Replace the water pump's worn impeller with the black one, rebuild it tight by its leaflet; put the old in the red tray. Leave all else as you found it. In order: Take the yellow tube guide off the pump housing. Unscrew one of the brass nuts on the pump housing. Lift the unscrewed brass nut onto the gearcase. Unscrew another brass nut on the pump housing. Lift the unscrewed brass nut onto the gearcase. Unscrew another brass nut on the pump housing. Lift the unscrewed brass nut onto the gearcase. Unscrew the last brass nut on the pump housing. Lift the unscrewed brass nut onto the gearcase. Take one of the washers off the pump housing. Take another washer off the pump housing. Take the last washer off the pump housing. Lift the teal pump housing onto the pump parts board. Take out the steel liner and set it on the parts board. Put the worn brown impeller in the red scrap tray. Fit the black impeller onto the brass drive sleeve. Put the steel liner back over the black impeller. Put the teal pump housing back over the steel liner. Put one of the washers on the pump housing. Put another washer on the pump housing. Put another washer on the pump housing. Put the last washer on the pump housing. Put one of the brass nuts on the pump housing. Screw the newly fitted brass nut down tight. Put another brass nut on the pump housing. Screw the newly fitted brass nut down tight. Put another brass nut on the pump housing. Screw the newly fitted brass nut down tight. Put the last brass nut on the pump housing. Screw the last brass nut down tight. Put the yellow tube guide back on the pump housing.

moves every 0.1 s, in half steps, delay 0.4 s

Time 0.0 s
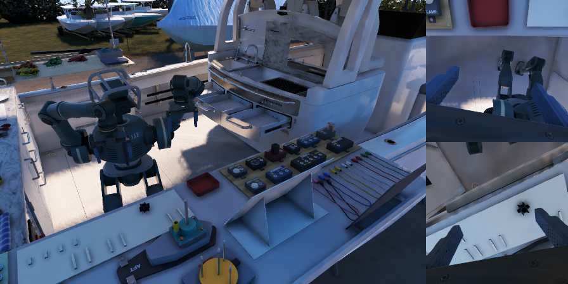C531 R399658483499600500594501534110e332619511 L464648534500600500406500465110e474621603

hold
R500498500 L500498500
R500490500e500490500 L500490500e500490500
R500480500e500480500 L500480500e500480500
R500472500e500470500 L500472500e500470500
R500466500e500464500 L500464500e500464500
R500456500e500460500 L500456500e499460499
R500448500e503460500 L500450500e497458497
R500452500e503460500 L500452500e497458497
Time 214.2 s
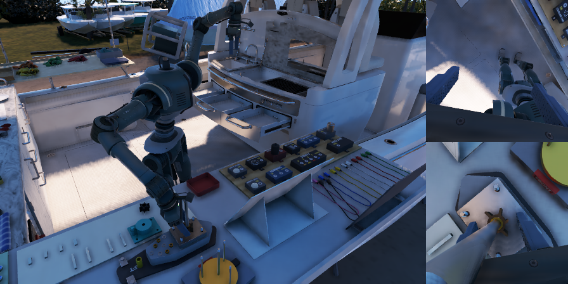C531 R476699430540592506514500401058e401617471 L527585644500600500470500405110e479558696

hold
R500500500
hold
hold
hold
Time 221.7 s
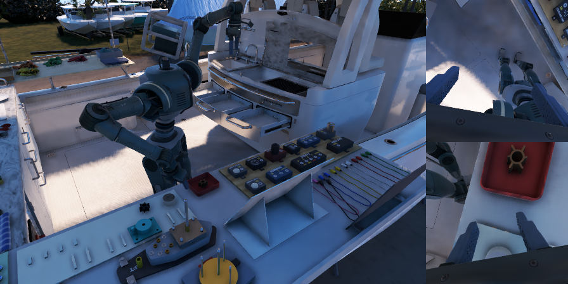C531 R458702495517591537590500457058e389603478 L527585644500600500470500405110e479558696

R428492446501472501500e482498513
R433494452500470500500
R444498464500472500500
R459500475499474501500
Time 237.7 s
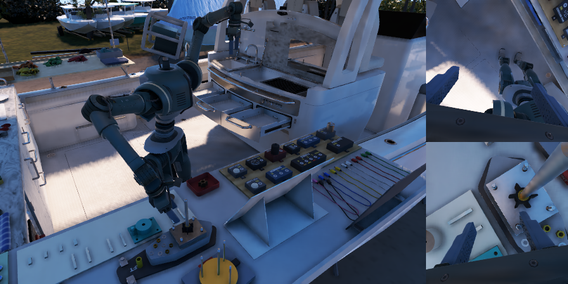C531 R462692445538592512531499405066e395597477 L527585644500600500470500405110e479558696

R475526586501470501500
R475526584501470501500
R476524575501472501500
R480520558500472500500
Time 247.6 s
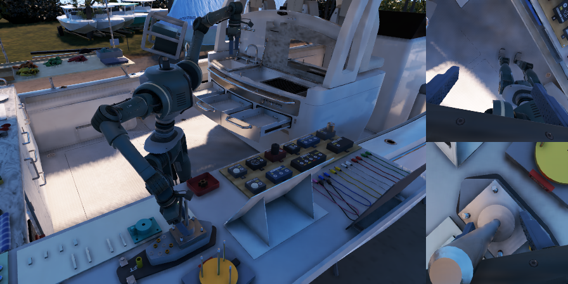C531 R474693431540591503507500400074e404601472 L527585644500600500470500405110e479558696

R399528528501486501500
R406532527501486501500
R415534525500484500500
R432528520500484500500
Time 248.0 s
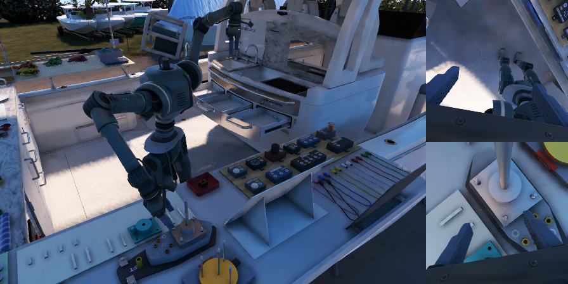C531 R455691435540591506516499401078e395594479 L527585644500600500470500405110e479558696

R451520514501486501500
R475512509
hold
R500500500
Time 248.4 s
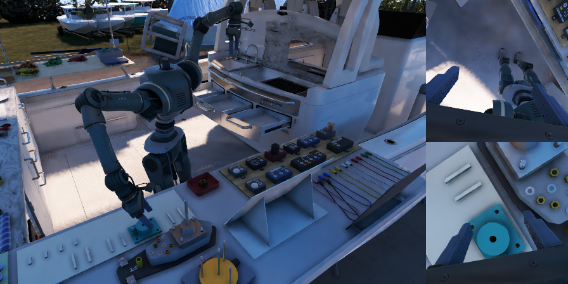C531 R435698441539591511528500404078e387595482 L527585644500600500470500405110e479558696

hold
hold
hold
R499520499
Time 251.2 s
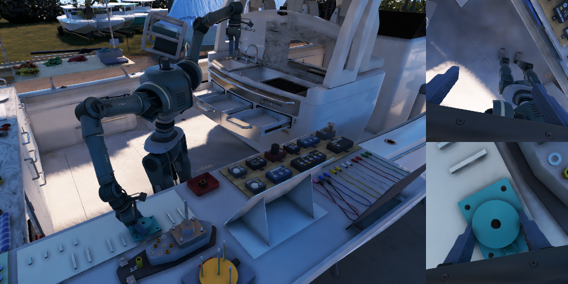C531 R431708442538592513532500405061e388600480 L527585644500600500470500405110e479558696

hold
hold
hold
R504480499
R510460499
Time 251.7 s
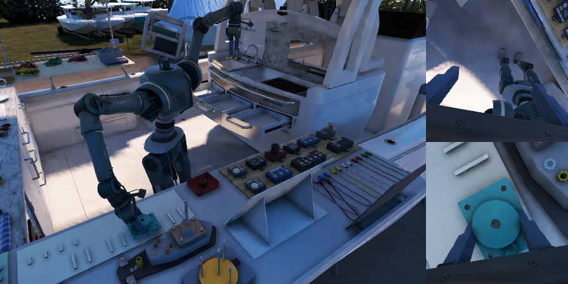C531 R431705443538592513532500405061e388599480 L527585644500600500470500405110e479558696

R524444497
R539432495
R544422493
R544416493
R540410491
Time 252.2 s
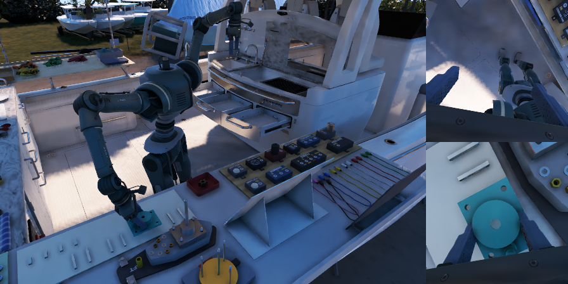C531 R433698442538592513532500405061e387594482 L527585644500600500470500405110e479558696

R537408491
R539410487e515466511
R545414484
R555424480
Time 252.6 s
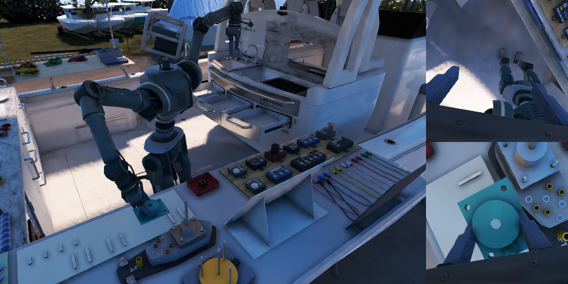C531 R443679440538592513532500405061e389586485 L527585644500600500470500405110e479558696

R565436477
R577452475
R584468474
R576484477
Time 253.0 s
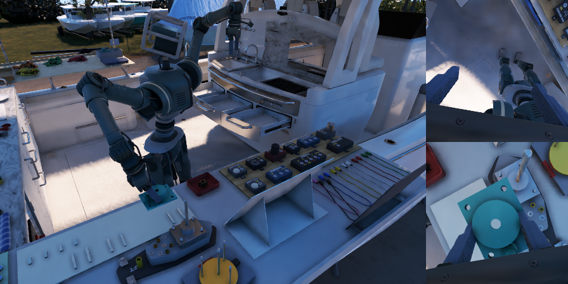C531 R453661437538592513532500405061e393580487 L527585644500600500470500405110e479558696

R560500484
R538512488
R519524494e516512488
R507536499e509512492
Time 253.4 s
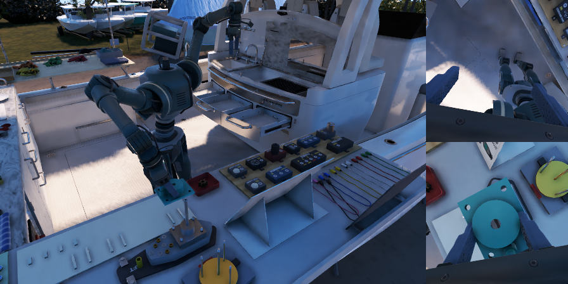C531 R470653432537592514532501405061e403583480 L527585644500600500470500405110e479558696

R503542500e505516490
R500540500
R499534499
R499524501
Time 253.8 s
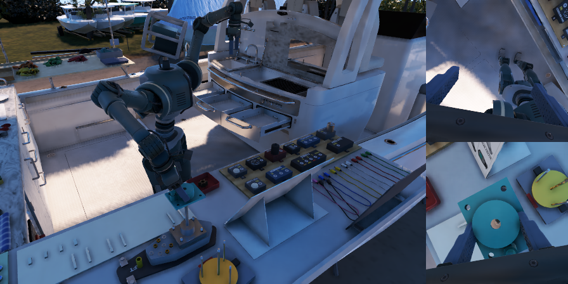C531 R476658430538592513532500405061e407586477 L527585644500600500470500405110e479558696

R500514500
R500506500
hold
hold
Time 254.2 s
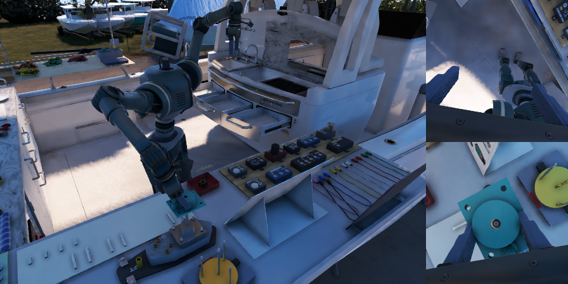C531 R476666430538592513532500405061e408590475 L527585644500600500470500405110e479558696

R499502501
R499506501
R500512500
R500520500
R500532500
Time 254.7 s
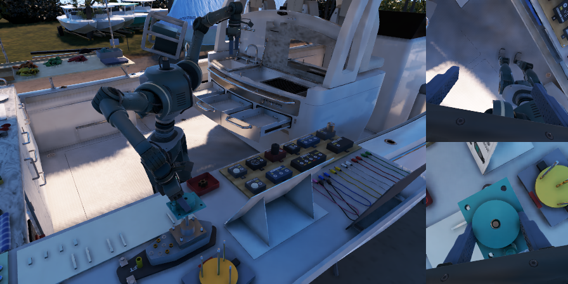C531 R476667430538592513532500405061e408590475 L527585644500600500470500405110e479558696

R500546500
R500562500
R499570499
R500560500
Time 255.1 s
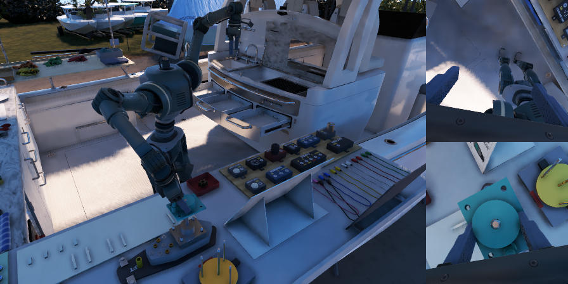C531 R476671430538592513532500405061e408592474 L527585644500600500470500405110e479558696

R500544500
R500528500
R500520500
R500510500
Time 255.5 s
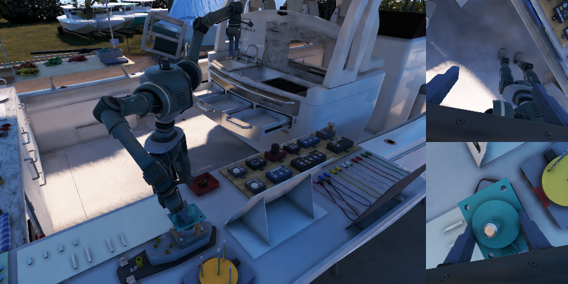C531 R475685430538592513532500405061e408601471 L527585644500600500470500405110e479558696

R500504500
R500500500
R500500500
hold
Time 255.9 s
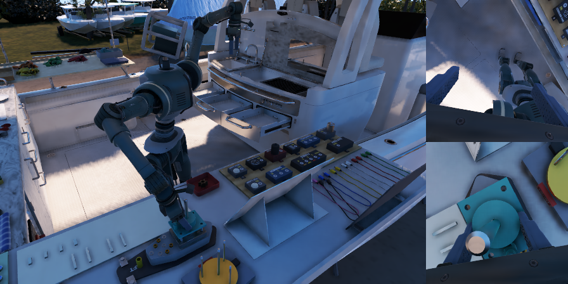C531 R475691430538592513532500405061e408604470 L527585644500600500470500405110e479558696

hold
R500504500
R500508500
R500510500
R500510500
R500508500
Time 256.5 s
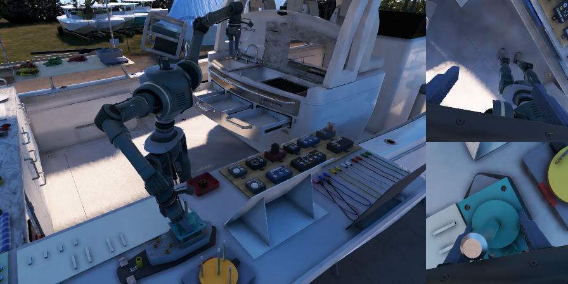C531 R475691430538592513532500405061e408605470 L527585644500600500470500405110e479558696

hold
hold
hold
R499506501
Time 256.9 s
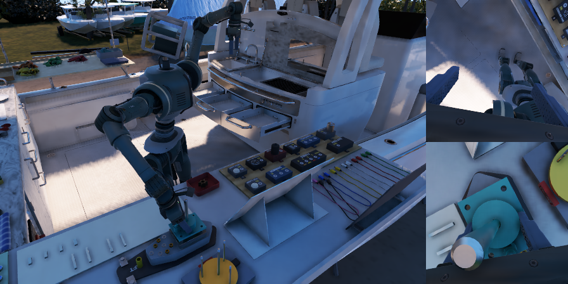C531 R475694430538592513532500405061e409607470 L527585644500600500470500405110e479558696

R500512500
R500516500
R500514500
R500508500
R500504500
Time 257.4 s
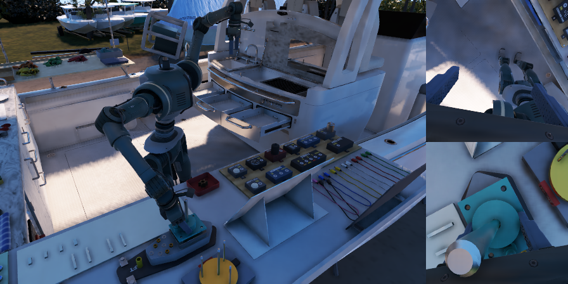C531 R475695430538592513532500405061e409608470 L527585644500600500470500405110e479558696

hold
hold
R500502500500500500517
hold
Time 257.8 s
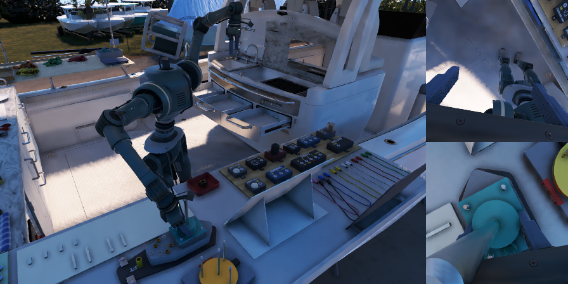C531 R475697430538592513532500405061e408610469 L527585644500600500470500405110e479558696

hold
hold
hold
hold
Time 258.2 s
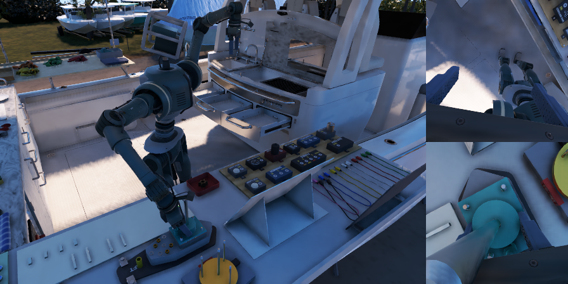C531 R475698430538592513532500405070e408610469 L527585644500600500470500405110e479558696

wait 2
R500482500
R499462499
R492448494498498504500
R480446486498494510460
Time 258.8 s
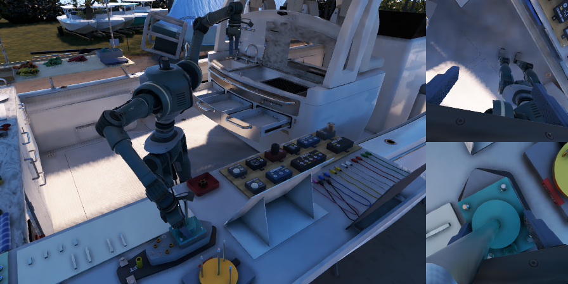C531 R475698430538592513532500405078e408610469 L527585644500600500470500405110e479558696

R459468469495492515460e510472505
R439498453492490521460
R438524445492488524460
R446538446490490522465
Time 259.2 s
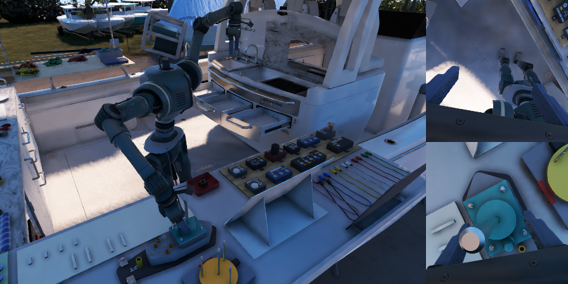C531 R473688429534593513534500406074e409602471 L527585644500600500470500405110e479558696

R459540457492492518500
R474536467492492515500
R479534473492494515500
R477532475491494516500
